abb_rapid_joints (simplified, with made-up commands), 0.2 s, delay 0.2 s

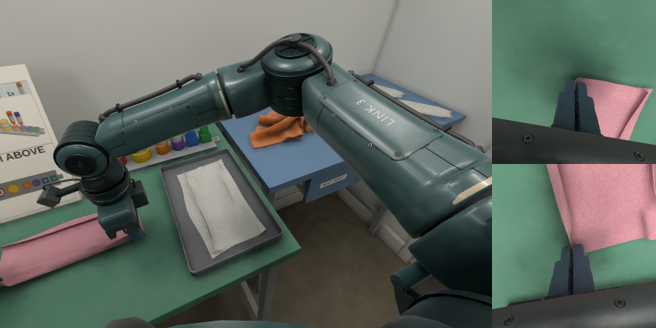R joints 98 3 -107 86 99 -75 -12, 430 52 25, 1 -1 -100, 100 4 1, 2. L joints 101 60 -112 110 -89 77 -40, 426 280 26, 0 0 -100, 100 2 0, 2. Torso joints 300. Base. Head -25 42. Camera 105 -35 435, 67 -31 -67, -42 -91 0
T_ROB_R: MoveAbsJ [97.7,3.3,-107.0,85.6,98.8,-74.8,-12.0], v10, fine, tool0;
T_ROB_R: g_MoveTo 2.0;
T_ROB_L: MoveAbsJ [101.5,59.6,-112.1,110.1,-88.7,76.9,-39.9], v10, fine, tool0;
T_ROB_L: g_MoveTo 2.0;
Set_torso [300.4];
Set_base [0.0,0.0,0.0];
Set_head [-25.0,42.0];

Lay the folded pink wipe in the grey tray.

T_ROB_R: MoveAbsJ [99.3,3.8,-105.4,86.1,100.0,-76.7,-12.4], v100, fine, tool0;
T_ROB_R: g_MoveTo 0.3;
T_ROB_L: MoveAbsJ [103.3,60.0,-110.8,110.7,-87.1,79.4,-39.7], v100, fine, tool0;
T_ROB_L: g_MoveTo 0.0;
Set_base [0.1,0.2,0.0];
